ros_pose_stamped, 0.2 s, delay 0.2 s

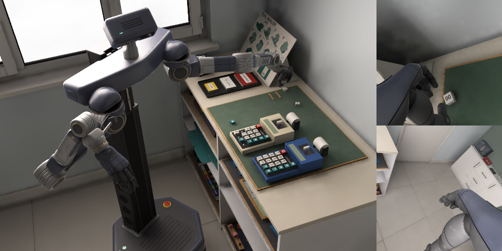R 277 -363 320, 1 0 -100, 100 1 1, 96, tips 15 -12 123, 21 106 124, 4 106 125, -13 107 122, -28 104 102. L 304 826 46, 0 0 -100, -15 -99 0, 20, tips 17 -22 107, 17 -71 108, 6 -43 74, -10 -40 66, -21 -39 60. Base. Camera 1175 -1052 1406, -50 60 -62, 80 60 -7
right_pose: {position: {x: 0.2766, y: -0.3625, z: 0.3201}, orientation: {x: 0.705, y: 0.709, z: 0.002, w: 0.002}}
right_gripper: {position: 0.0960}
right_thumb: {thumb_x: 0.0149, thumb_y: -0.0120, thumb_z: 0.1231}
right_index: {index_x: 0.0211, index_y: 0.1057, index_z: 0.1242}
right_middle: {middle_x: 0.0039, middle_y: 0.1063, middle_z: 0.1253}
right_ring: {ring_x: -0.0125, ring_y: 0.1067, ring_z: 0.1216}
right_little: {little_x: -0.0281, little_y: 0.1044, little_z: 0.1022}
left_pose: {position: {x: 0.3044, y: 0.8265, z: 0.0465}, orientation: {x: 0.997, y: -0.077, z: 0.001, w: 0.002}}
left_gripper: {position: 0.0198}
left_thumb: {thumb_x: 0.0167, thumb_y: -0.0225, thumb_z: 0.1066}
left_index: {index_x: 0.0167, index_y: -0.0712, index_z: 0.1077}
left_middle: {middle_x: 0.0064, middle_y: -0.0432, middle_z: 0.0740}
left_ring: {ring_x: -0.0099, ring_y: -0.0404, ring_z: 0.0663}
left_little: {little_x: -0.0215, little_y: -0.0391, little_z: 0.0596}
base: {forward: 0.0000, left: 0.0000, turn_left: 0.000}

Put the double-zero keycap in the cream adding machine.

right_pose: {position: {x: 0.2768, y: -0.3632, z: 0.3198}, orientation: {x: 0.705, y: 0.709, z: 0.002, w: 0.002}}
left_pose: {position: {x: 0.3064, y: 0.8278, z: 0.0308}, orientation: {x: 0.997, y: -0.080, z: 0.004, w: 0.002}}
left_thumb: {thumb_x: 0.0168, thumb_y: -0.0220, thumb_z: 0.1062}
left_index: {index_x: 0.0168, index_y: -0.0715, index_z: 0.1081}
left_middle: {middle_x: 0.0065, middle_y: -0.0433, middle_z: 0.0737}
left_little: {little_x: -0.0213, little_y: -0.0391, little_z: 0.0590}
base: {forward: 0.0002, left: -0.0001, turn_left: 0.000}
